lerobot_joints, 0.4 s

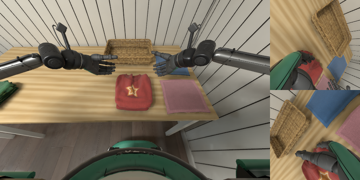R joints 90 67 -92 124 70 -42 146, 500 -84 198, 25 91 -32, 51 -40 -76, 62, tips 71 46 112, 22 117 119, 4 127 120, -15 131 110, -36 118 91. L joints 76 75 -76 128 75 -39 142, 483 101 223, 27 -94 -19, -52 -31 80, 96, tips 15 12 123, 21 -106 124, 4 -107 125, -13 -107 122, -28 -103 103. Torso joints 257. Base. Head 0 49. Camera 124 0 499, 57 0 -82, 0 -100 0
{"right_j1.pos": 90.5, "right_j2.pos": 66.8, "right_j3.pos": -91.8, "right_j4.pos": 123.7, "right_j5.pos": 70.1, "right_j6.pos": -42.2, "right_j7.pos": 146.0, "right_grip.pos": 64, "right_thumb_x.pos": 71.5, "right_thumb_y.pos": 45.5, "right_thumb_z.pos": 112.0, "right_index_x.pos": 22.2, "right_index_y.pos": 117.3, "right_index_z.pos": 118.9, "right_middle_x.pos": 4.3, "right_middle_y.pos": 126.7, "right_middle_z.pos": 120.1, "right_ring_x.pos": -15.2, "right_ring_y.pos": 131.3, "right_ring_z.pos": 110.4, "right_little_x.pos": -36.3, "right_little_y.pos": 118.2, "right_little_z.pos": 91.0, "left_j1.pos": 76.3, "left_j2.pos": 74.5, "left_j3.pos": -76.3, "left_j4.pos": 128.1, "left_j5.pos": 75.2, "left_j6.pos": -38.6, "left_j7.pos": 141.7, "left_grip.pos": 100, "left_thumb_x.pos": 15.5, "left_thumb_y.pos": 12.4, "left_thumb_z.pos": 122.8, "left_index_x.pos": 21.1, "left_index_y.pos": -106.0, "left_index_z.pos": 124.1, "left_middle_x.pos": 3.8, "left_middle_y.pos": -106.5, "left_middle_z.pos": 125.3, "left_ring_x.pos": -12.5, "left_ring_y.pos": -106.7, "left_ring_z.pos": 121.6, "left_little_x.pos": -27.7, "left_little_y.pos": -103.1, "left_little_z.pos": 102.9, "t1.pos": 257.0, "forward.pos": 0.0, "left.pos": 0.0, "turn_left.pos": 0.0, "pan.pos": -0.1, "tilt.pos": 48.7}

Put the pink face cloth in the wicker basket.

{"right_j1.pos": 90.5, "right_j2.pos": 66.8, "right_j3.pos": -91.8, "right_j4.pos": 123.7, "right_j5.pos": 70.2, "right_j6.pos": -42.2, "right_j7.pos": 146.0, "right_grip.pos": 100, "right_thumb_x.pos": 17.8, "right_thumb_y.pos": -12.8, "right_thumb_z.pos": 123.2, "right_index_x.pos": 20.8, "right_index_y.pos": 106.4, "right_index_z.pos": 123.7, "right_middle_x.pos": 4.3, "right_middle_y.pos": 106.6, "right_middle_z.pos": 125.0, "right_ring_x.pos": -12.6, "right_ring_y.pos": 107.3, "right_ring_z.pos": 121.4, "right_little_x.pos": -28.6, "right_little_y.pos": 105.5, "right_little_z.pos": 101.6, "left_j1.pos": 76.3, "left_j2.pos": 74.5, "left_j3.pos": -76.3, "left_j4.pos": 128.1, "left_j5.pos": 75.2, "left_j6.pos": -38.6, "left_j7.pos": 141.7, "left_grip.pos": 100, "left_thumb_x.pos": 15.4, "left_thumb_y.pos": 12.7, "left_thumb_z.pos": 123.4, "left_index_x.pos": 21.0, "left_index_y.pos": -105.9, "left_index_z.pos": 124.3, "left_middle_x.pos": 3.9, "left_middle_y.pos": -106.6, "left_middle_z.pos": 125.6, "left_ring_x.pos": -12.4, "left_ring_y.pos": -107.2, "left_ring_z.pos": 121.8, "left_little_x.pos": -28.0, "left_little_y.pos": -104.9, "left_little_z.pos": 102.6, "t1.pos": 257.0, "forward.pos": 0.0, "left.pos": 0.2, "turn_left.pos": 0.0, "pan.pos": -0.1, "tilt.pos": 48.6}
